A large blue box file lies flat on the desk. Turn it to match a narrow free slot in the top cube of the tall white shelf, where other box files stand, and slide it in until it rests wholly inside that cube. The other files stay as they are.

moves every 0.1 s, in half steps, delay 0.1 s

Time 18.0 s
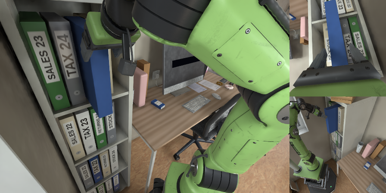C536 R471533337455566560419498441072e546519288

R514536492502502498460
R508528496502502498467
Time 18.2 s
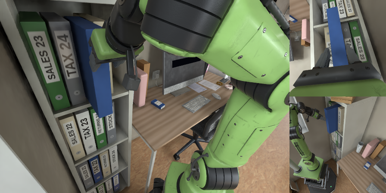C536 R473538336455566560419499441044e548518295

R506524496
R508522498
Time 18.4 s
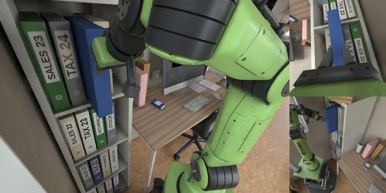C536 R473541335456566561419500441029e548518299

R508520498
R506532500500500502500e522500518
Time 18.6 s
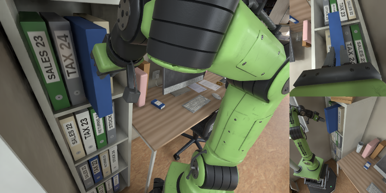C536 R473543335456566561419501442018e549518300

R504550498e524500524
R502556502502500502500e520500522
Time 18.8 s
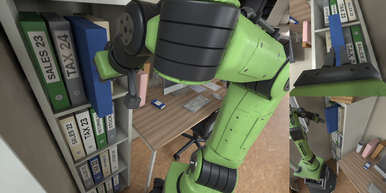C536 R474548335456565562419500442018e551518302

R498552504e514500518
R494542512
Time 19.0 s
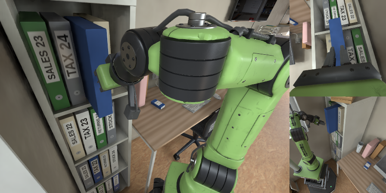C536 R474554335455564562419500442018e553518305

R490528520
R484514528500498500500
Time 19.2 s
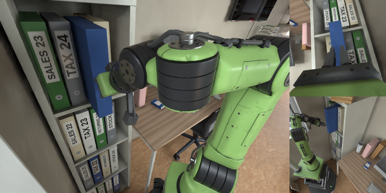C536 R472558336455564562419500442018e554518306

R478504536
R474500540
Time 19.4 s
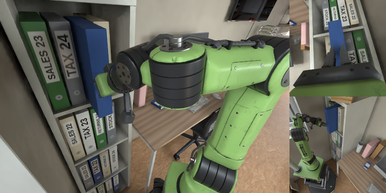C536 R470559340455564562419500441018e553518305

R472498542
R468498546
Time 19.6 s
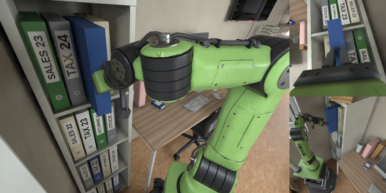C536 R467560343455564562419500441018e552518304

R468498548
R470498548
